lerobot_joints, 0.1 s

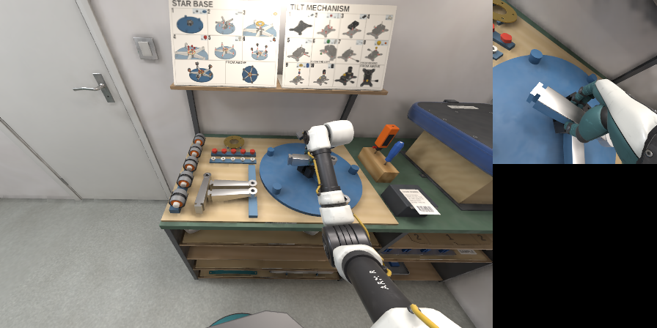R joints 47 23 84 12 -88 12, 624 -418 136, 1 0 -100, 95 -31 1, 25, tips 15 26 124, 23 67 125, 6 66 125, -10 43 55, -22 42 51. Torso joints 245. Base. Head -13 35. Camera 139 -24 608, 72 -18 -67, -22 -98 2
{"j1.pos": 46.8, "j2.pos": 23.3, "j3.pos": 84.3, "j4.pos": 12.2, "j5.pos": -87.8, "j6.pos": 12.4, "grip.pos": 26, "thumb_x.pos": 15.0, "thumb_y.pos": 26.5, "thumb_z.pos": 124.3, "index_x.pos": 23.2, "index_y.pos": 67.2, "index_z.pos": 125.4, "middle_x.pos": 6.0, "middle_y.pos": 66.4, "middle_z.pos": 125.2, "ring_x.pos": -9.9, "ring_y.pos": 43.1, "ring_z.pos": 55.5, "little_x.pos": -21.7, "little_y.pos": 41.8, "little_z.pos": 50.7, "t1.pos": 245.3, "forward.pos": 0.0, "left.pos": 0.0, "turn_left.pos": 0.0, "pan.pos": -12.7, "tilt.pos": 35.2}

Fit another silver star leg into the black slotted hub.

{"j1.pos": 46.8, "j2.pos": 23.3, "j3.pos": 84.4, "j4.pos": 12.3, "j5.pos": -87.9, "j6.pos": 12.4, "grip.pos": 11, "thumb_x.pos": 18.3, "thumb_y.pos": 56.5, "thumb_z.pos": 113.4, "index_x.pos": 21.7, "index_y.pos": 52.6, "index_z.pos": 121.2, "middle_x.pos": 5.2, "middle_y.pos": 52.6, "middle_z.pos": 119.5, "ring_x.pos": -10.3, "ring_y.pos": 42.6, "ring_z.pos": 55.6, "little_x.pos": -21.3, "little_y.pos": 41.8, "little_z.pos": 50.6, "t1.pos": 245.3, "forward.pos": -11.3, "left.pos": -44.5, "turn_left.pos": 1.3, "pan.pos": -12.7, "tilt.pos": 35.2}
